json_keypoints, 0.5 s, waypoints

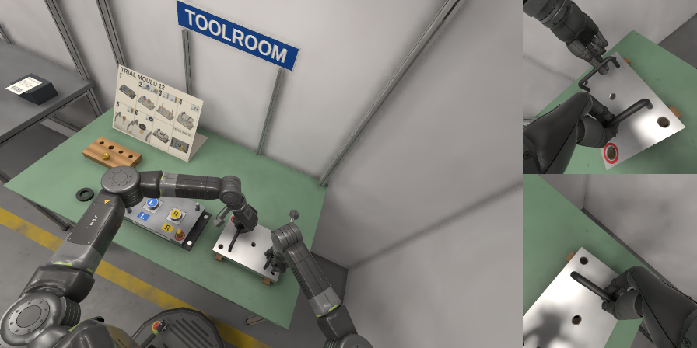R 496 -74 86, -11 49 -87, 18 -85 -50, 0, tips 15 40 125, 24 54 126, 6 52 125, -10 40 66, -21 39 60. L 511 72 84, -3 19 -98, -20 96 19, 0, tips 16 -42 123, 24 -52 126, 5 -47 121, -10 -40 64, -21 -39 57. Base. Camera 180 -58 927, 57 20 -80, 55 -81 19
{"right": {"points": [509.3, -132.7, 190.4, 494.2, -65.7, 91.4, 497.7, -82.7, 81.4], "thumb": [14.7, 40.2, 125.1], "index": [24.0, 53.6, 125.9], "middle": [5.9, 52.0, 125.1], "ring": [-9.8, 40.1, 66.1], "little": [-21.2, 39.4, 59.8]}, "left": {"points": [514.4, 50.3, 201.8, 508.5, 82.1, 85.8, 512.6, 62.9, 82.1], "thumb": [15.6, -42.4, 123.3], "index": [23.8, -52.1, 126.2], "middle": [5.1, -46.9, 121.1], "ring": [-9.7, -40.0, 63.7], "little": [-21.1, -39.2, 57.4]}, "base": [0.0, 0.0, 0.000]}

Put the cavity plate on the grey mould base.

{"right": {"points": [510.9, -131.5, 198.4, 495.8, -64.6, 99.4, 499.4, -81.6, 89.5], "thumb": [21.4, 81.7, 99.2], "index": [18.9, 33.7, 114.4], "middle": [4.9, 34.6, 112.5], "ring": [-9.7, 40.0, 60.4], "little": [-20.4, 39.9, 55.5]}, "left": {"points": [513.0, 52.1, 211.8, 507.4, 83.8, 95.8, 511.4, 64.5, 92.1], "thumb": [21.0, -80.7, 99.3], "index": [17.0, -28.1, 113.6], "middle": [4.7, -35.4, 113.3], "ring": [-9.7, -40.1, 59.0], "little": [-20.8, -40.2, 53.3]}, "base": [0.1, 0.0, 0.000]}
